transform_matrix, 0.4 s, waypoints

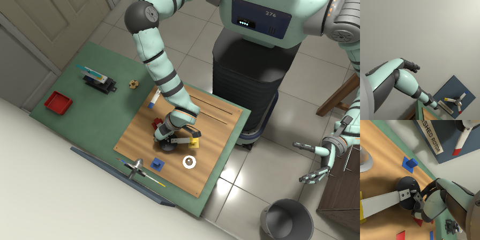R 552 -148 30, -18 -22 -96, 84 -54 -3, 5, tips 14 26 90, 15 50 91, 6 36 57. L 473 284 177, 48 -87 12, -86 -49 -12, 81, tips 13 10 103, 18 -89 104, 3 -89 105. Base. Camera 722 124 867, -27 -27 -92, -48 87 -11
right matrix: 0.507 0.844 -0.175 0.552 0.817 -0.535 -0.217 -0.148 -0.277 -0.033 -0.960 0.030; gripper: 0.005; thumb: 0.014 0.026 0.090; index: 0.015 0.050 0.091; middle: 0.006 0.036 0.057
left matrix: -0.163 -0.863 0.479 0.473 0.041 -0.491 -0.870 0.284 0.986 -0.122 0.115 0.177; gripper: 0.081; thumb: 0.013 0.010 0.103; index: 0.018 -0.089 0.104; middle: 0.003 -0.089 0.105
base: 0.000 0.000 0.000

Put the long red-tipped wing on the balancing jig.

right matrix: 0.506 0.844 -0.178 0.552 0.816 -0.535 -0.216 -0.148 -0.278 -0.036 -0.960 0.029; gripper: 0.009; thumb: 0.014 0.023 0.090; index: 0.015 0.053 0.091; middle: 0.005 0.036 0.057
left matrix: -0.163 -0.863 0.479 0.474 0.041 -0.491 -0.870 0.284 0.986 -0.122 0.115 0.177
